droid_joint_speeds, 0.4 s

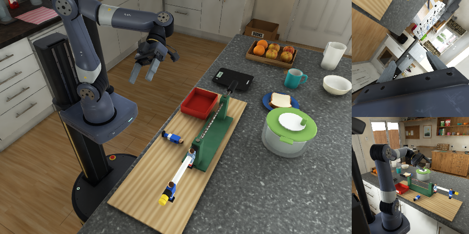R joints -27 5 90 -62 99 -46, 407 -43 425, 21 -87 -44, 86 -4 50, 84. Torso joints 580. Base. Camera 894 -537 899, -42 60 -69, 82 58 1

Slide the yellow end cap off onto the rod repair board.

[0.57, 0.16, -0.16, 0.54, -0.44, 1.25, 0.37, 0.000, 0.000, 0.000, 0.000]
